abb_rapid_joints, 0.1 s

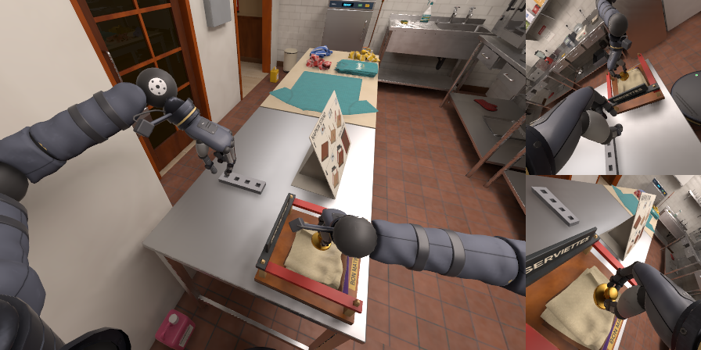R joints 70 35 -95 123 30 -84 91, 459 -73 149, 0 0 -100, 100 4 0, 20, tips 15 30 124, 24 66 125, 7 64 125, -10 43 56, -22 42 50. L joints 76 61 -65 103 112 -77 -45, 481 218 318, 0 0 -100, -8 100 0, 8, tips 15 -30 124, 15 -63 125, 6 -44 74, -10 -40 66, -21 -39 60. Torso joints 795. Base. Head 14 45. Camera 129 20 689, 69 17 -71, 24 -97 0
T_ROB_R: MoveAbsJ [70.0,35.4,-95.2,123.1,29.9,-84.5,90.8], vmax, fine, tool0;
T_ROB_R: g_MoveTo 19.8;
T_ROB_R: Set_thumb [15.0,30.2,124.0];
T_ROB_R: Set_index [24.3,65.5,124.7];
T_ROB_R: Set_middle [6.7,64.4,125.1];
T_ROB_R: Set_ring [-10.1,43.0,55.8];
T_ROB_R: Set_little [-22.1,42.0,50.4];
T_ROB_L: MoveAbsJ [75.9,60.7,-65.0,103.1,111.9,-76.8,-44.7], vmax, fine, tool0;
T_ROB_L: g_MoveTo 8.2;
T_ROB_L: Set_thumb [15.2,-30.3,124.0];
T_ROB_L: Set_index [15.1,-63.4,125.3];
T_ROB_L: Set_middle [6.3,-43.5,73.9];
T_ROB_L: Set_ring [-9.8,-40.2,66.0];
T_ROB_L: Set_little [-21.0,-39.1,59.6];
Set_torso [795.1];
Set_base [0.0,0.0,0.0];
Set_head [14.0,44.9];

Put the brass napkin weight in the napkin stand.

T_ROB_R: MoveAbsJ [67.4,35.0,-96.4,121.6,26.7,-83.1,91.4], vmax, fine, tool0;
T_ROB_R: g_MoveTo 4.9;
T_ROB_R: Set_thumb [16.9,48.8,117.2];
T_ROB_R: Set_index [22.7,57.3,122.5];
T_ROB_R: Set_middle [5.8,55.3,121.7];
T_ROB_R: Set_ring [-10.6,42.6,55.6];
T_ROB_R: Set_little [-21.7,42.1,50.3];
T_ROB_L: MoveAbsJ [75.9,60.8,-65.0,103.2,111.9,-76.8,-44.7], vmax, fine, tool0;
T_ROB_L: g_MoveTo 8.4;
T_ROB_L: Set_thumb [15.2,-30.2,123.9];
T_ROB_L: Set_index [14.9,-63.2,125.3];
T_ROB_L: Set_middle [6.2,-43.5,74.0];
T_ROB_L: Set_ring [-9.9,-40.1,65.9];
T_ROB_L: Set_little [-21.6,-39.2,59.1];
